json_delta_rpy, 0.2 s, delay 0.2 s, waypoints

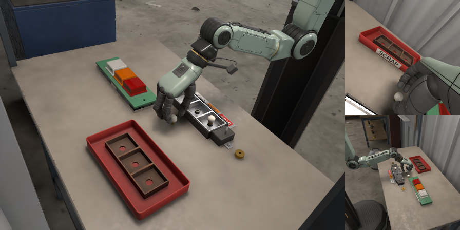R 543 -160 44, 0 0 -100, 97 -26 0, 31, tips 19 31 149, 31 81 150, 9 82 150, -13 48 80. Base. Camera 1071 214 597, -61 -44 -65, -65 75 10

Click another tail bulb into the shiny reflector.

{"arm": {"position": {"x": 0.1, "y": 0.0, "z": -10.3}, "rotation": {"roll": 0.0, "pitch": -0.1, "yaw": 0.0}, "thumb": {"thumb_x": 0.5, "thumb_y": 1.8, "thumb_z": 0.0}, "index": {"index_x": 0.0, "index_y": -1.2, "index_z": 0.0}, "middle": {"middle_x": 0.0, "middle_y": -1.7, "middle_z": 0.0}, "ring": {"ring_x": 0.0, "ring_y": 0.0, "ring_z": 0.1}}, "base": {"forward": 0.2, "left": 0.0, "turn_left": 0.0}}
